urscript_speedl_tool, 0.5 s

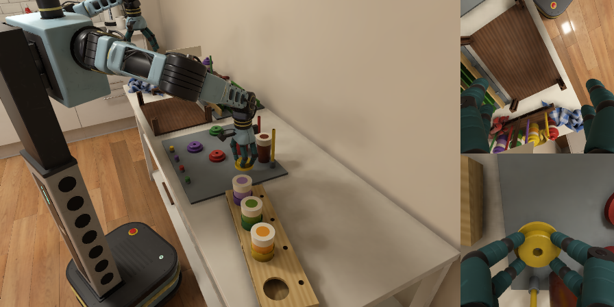R 20 629 909, 0 100 0, -42 0 91, 29, tips 19 -22 130, 19 23 131, -19 23 131, -19 -23 131. L -409 360 1415, 0 100 5, -100 0 8, 112, tips 19 66 131, 19 -66 131, -19 -66 131, -19 66 131. Base. Camera 707, -3 55 83, 100 5 0

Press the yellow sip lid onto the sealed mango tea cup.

speedl(in_tool([0.061, -0.172, -0.136, 0.00, 0.00, 0.00]), a=5) # right
rq_move(222) # right
set_thumb([0.000, 0.000, 0.000]) # right
set_index([0.000, 0.000, 0.000]) # right
set_middle([0.000, 0.000, 0.000]) # right
set_ring([0.000, 0.000, 0.000]) # right
speedl(in_tool([0.000, 0.000, 0.000, 0.00, 0.00, 0.00]), a=5) # left
rq_move(0) # left
set_thumb([0.000, 0.000, 0.000]) # left
set_index([0.000, 0.000, 0.000]) # left
set_middle([0.000, 0.000, 0.000]) # left
set_ring([0.000, 0.000, 0.000]) # left
set_base([0.000, 0.000, 0.000])
